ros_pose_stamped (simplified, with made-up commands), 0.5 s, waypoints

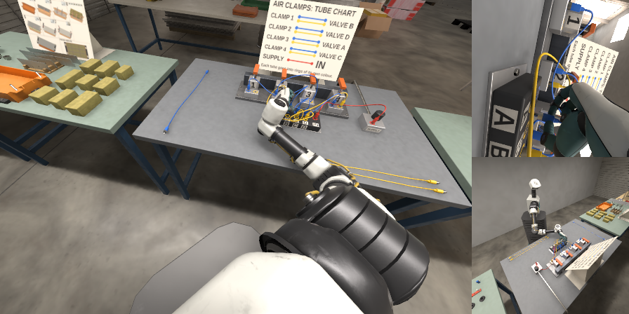R 425 -646 64, -25 -87 -43, 94 -33 11, 2, tips 18 34 106, 20 57 108, 7 45 63, -11 43 56, -22 42 50. Base. Camera 101 -51 504, 44 -38 -82, -59 -80 6
pose: {position: {x: 0.4245, y: -0.6463, z: 0.0638}, orientation: {x: 0.707, y: 0.466, z: -0.404, w: 0.346}}
gripper: {position: 0.0017}
thumb: {thumb_x: 0.0182, thumb_y: 0.0341, thumb_z: 0.1064}
index: {index_x: 0.0200, index_y: 0.0566, index_z: 0.1076}
middle: {middle_x: 0.0065, middle_y: 0.0449, middle_z: 0.0625}
ring: {ring_x: -0.0105, ring_y: 0.0434, ring_z: 0.0556}
little: {little_x: -0.0219, little_y: 0.0419, little_z: 0.0501}
base: {forward: 0.0000, left: 0.0000, turn_left: 0.000}

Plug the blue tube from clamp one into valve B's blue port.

pose: {position: {x: 0.4240, y: -0.6444, z: 0.0450}, orientation: {x: 0.707, y: 0.466, z: -0.404, w: 0.346}}
gripper: {position: 0.0000}
thumb: {thumb_x: 0.0211, thumb_y: 0.0483, thumb_z: 0.0980}
index: {index_x: 0.0211, index_y: 0.0428, index_z: 0.0996}
middle: {middle_x: 0.0066, middle_y: 0.0446, middle_z: 0.0632}
ring: {ring_x: -0.0107, ring_y: 0.0429, ring_z: 0.0556}
little: {little_x: -0.0219, little_y: 0.0419, little_z: 0.0511}
base: {forward: 0.0000, left: 0.0001, turn_left: 0.001}
